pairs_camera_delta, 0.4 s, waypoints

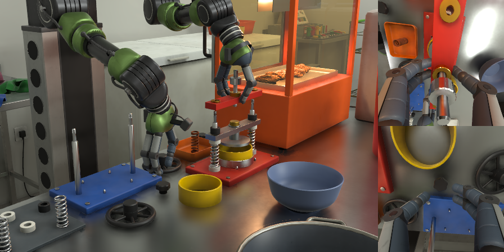R -65 93 1123, 0 96 29, -49 25 -83, 40, tips 0 -29 146, 12 28 147, -12 28 146. L 123 -79 1246, 1 96 29, 75 19 -63, 29, tips 0 25 145, 12 -22 146, -12 -22 146. Base. Camera 488, 0 -96 -29

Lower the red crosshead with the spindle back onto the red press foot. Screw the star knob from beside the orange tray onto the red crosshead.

R: position x=+0 y=+0 z=+0 grip=-1 thumb thumb_x=+0 thumb_y=+0 thumb_z=+0 index index_x=+0 index_y=-1 index_z=+0 middle middle_x=+0 middle_y=-1 middle_z=+0 | L: position x=-1 y=+5 z=+0 grip=-15 thumb thumb_x=+0 thumb_y=-36 thumb_z=-18 index index_x=+0 index_y=+27 index_z=-12 middle middle_x=+0 middle_y=+27 middle_z=-12 | base forward=+0 left=+0 turn_left=+0.0
